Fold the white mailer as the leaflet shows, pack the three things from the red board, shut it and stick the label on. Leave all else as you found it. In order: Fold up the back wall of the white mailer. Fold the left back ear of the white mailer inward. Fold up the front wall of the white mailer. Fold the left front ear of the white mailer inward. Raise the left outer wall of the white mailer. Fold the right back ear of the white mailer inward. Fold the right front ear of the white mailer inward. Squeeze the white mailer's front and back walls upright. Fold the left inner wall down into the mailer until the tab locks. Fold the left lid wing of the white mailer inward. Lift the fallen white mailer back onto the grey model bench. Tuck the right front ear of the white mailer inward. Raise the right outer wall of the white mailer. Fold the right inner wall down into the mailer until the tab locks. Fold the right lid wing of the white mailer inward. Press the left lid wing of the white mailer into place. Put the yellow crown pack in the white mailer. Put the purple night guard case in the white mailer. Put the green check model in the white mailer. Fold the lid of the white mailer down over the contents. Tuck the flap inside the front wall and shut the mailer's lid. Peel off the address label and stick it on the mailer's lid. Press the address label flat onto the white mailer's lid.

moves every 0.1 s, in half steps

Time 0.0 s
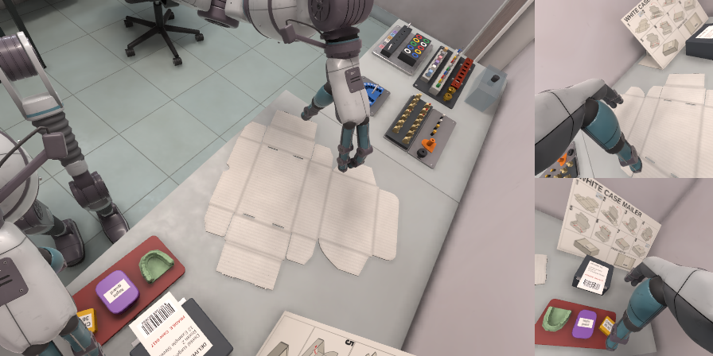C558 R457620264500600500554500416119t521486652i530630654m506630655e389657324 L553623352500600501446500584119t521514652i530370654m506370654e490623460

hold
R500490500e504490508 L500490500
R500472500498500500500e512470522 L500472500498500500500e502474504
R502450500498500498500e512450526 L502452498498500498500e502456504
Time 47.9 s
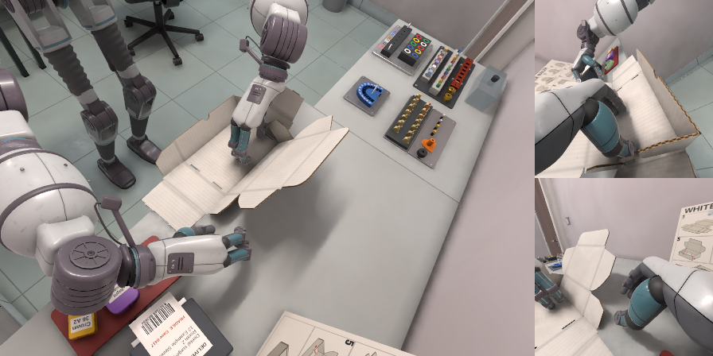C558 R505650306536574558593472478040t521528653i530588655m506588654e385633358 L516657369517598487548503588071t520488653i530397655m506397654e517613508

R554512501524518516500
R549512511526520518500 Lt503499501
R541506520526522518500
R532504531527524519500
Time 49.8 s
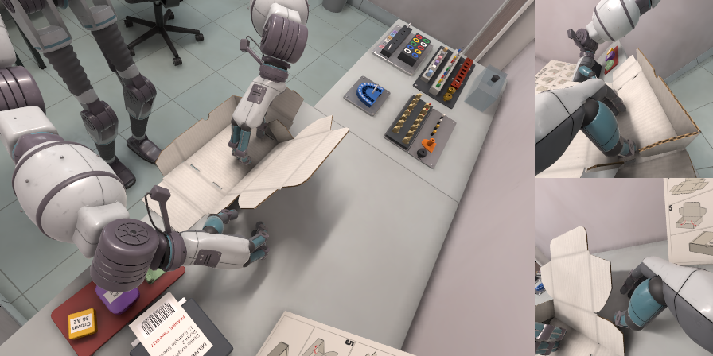C558 R514652314537561571589500454041t521527653i530589655m506589654e389636363 L517657369517598487548503588070t521487653i530397655m506397654e517613508

R446498541518506506500 Lt504499501
R467492544526506515500t500501500
R488494542530508519500i500499500m500499500
R500502540528510521500t501501500i500498500
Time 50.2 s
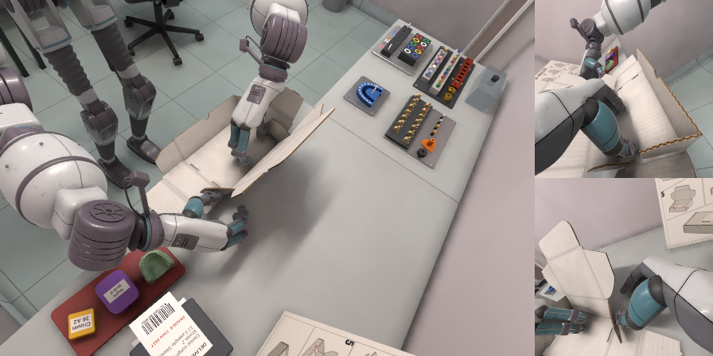C558 R505650323536552578586515450040t520529653i530589655m506589654e380641368 L517657368517598487548503587071t521488653i530397655m506397654e517613508

R510504539524512516500t501501500i500499500 Lt505498500
R514504535519514510500t502507499i500496499m500498499
R516504531506512500500t502515497i500491498m500495499
R517502525493510492500t502516497i500490498m500494499
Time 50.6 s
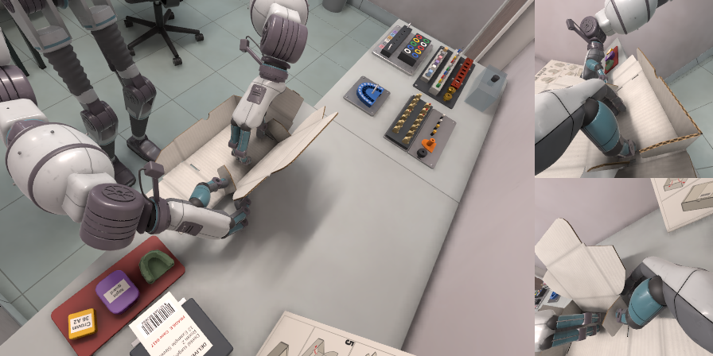C558 R508650331540545580579527446028t521536652i530583654m506586654e379645373 L517657368517598487548503588070t521487653i530397655m506397654e517613508

R517504520490508488500t502515496i500490498m500494499
R515502514488506486500t501503499i500497499m500498499
R509502511488506486500t501502499i500497499e496518535
R507502508491504487500t501505499i500494499m500496500 Lt505498501
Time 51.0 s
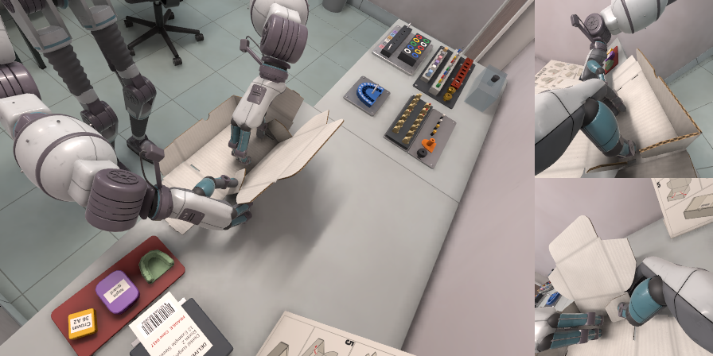C558 R510651334548547574578515440013t522546649i529577652m506582652e377649380 L517657368517598487548503587071t521488653i530397655m506397654e517613508

R504502507495502491500t501507499
R500502506t501507499i500493499m500496500
R497502505t501508498i500493498m500496499
R498502504t501506498i500494498
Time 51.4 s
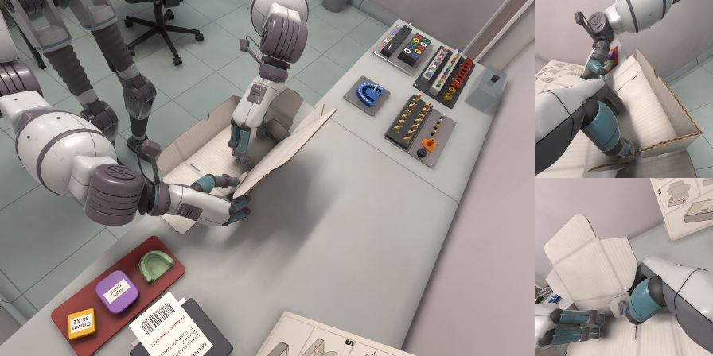C558 R510650335551547572578511438006t522549649i530574652m506577653e376650382 L517657368517598487548503587071t521488653i530397655m506397654e517613508

R505502496t500501499i500498499m500501500
R509504489500498500500t500499500i500501500m500503501 Lt506497500
R504502489500496500500t500499500m500503501
R491500492500494500500t500499500i500501500m500503500
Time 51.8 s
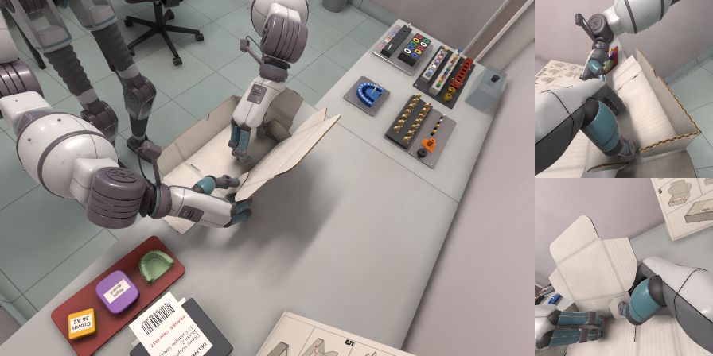C558 R511651335550547573579511440008t522548650i530575652m506578653e377649381 L517657369517598487548503587070t521487653i530397655m506397654e517613508

R479498491500494500500t500499500i500501500
R477498488500492500500t500499500i500501500m500502500
R479498484500492500500
R482500482497492500500i500499499
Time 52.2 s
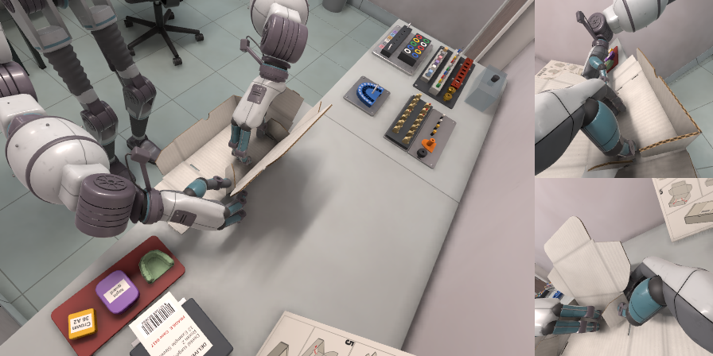C558 R506650333546547576582511444013t522546650i530579653m506580653e375648378 L517657368517598487548503587070t522487653i530397655m506397654e517613508

R483500477494492500500i500498499
R476500478491492502500
R426500487486496502500i500498499
R372498499481500503500t500494502i500501501m500501501
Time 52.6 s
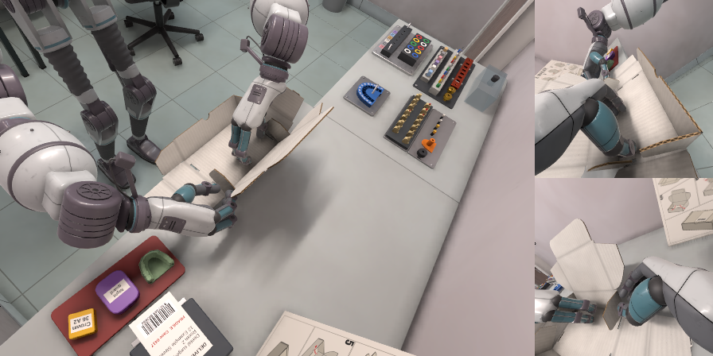C558 R501649329542551575585508447012t522546650i530578652m506580653e369647375 L517657368517598487548503587070t522487653i530397655m506397654e517613508

R345498507479502503500t500491502i500503502e361518532 Lt504498501
R349496514479502503500t500490502i500504502m500502501e365512540
R363504525480504504500t500493502i500503501e370508548
R381508536483504504500t500495502i500503501e381504558
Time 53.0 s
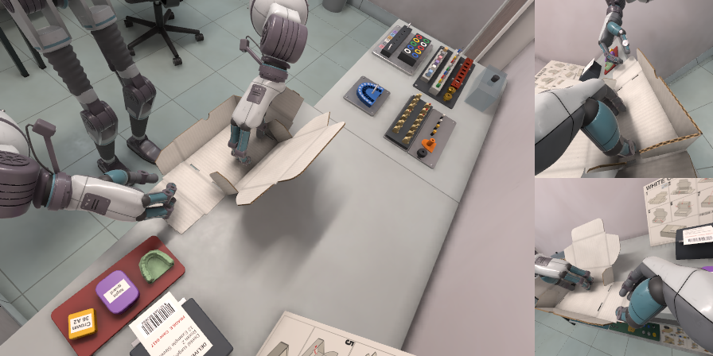C558 R469649331543563565583501444024t522537652i530581654m506582654e340650383 L517657368517598487549503587071t521488654i530397655m506397654e517613508

R401514548483504504500t500497501e397504565
R423518558482504507500e412502570 Lt505498500
R452522567482504507500
R483518570482502507500m500501501
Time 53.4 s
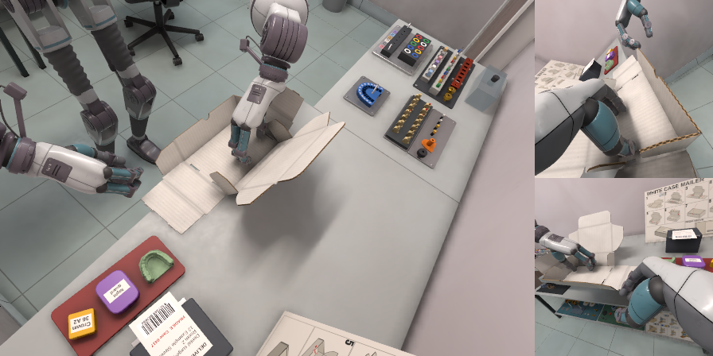C558 R450653341543573553581496441029t522533653i530583655m506582654e321651398 L517657368517598487548503587070t521487653i530397655m506397654e517613508

R520518570482500510500
R548508556484500509500
R560490512490500506500e548512482
R559474468e562506452
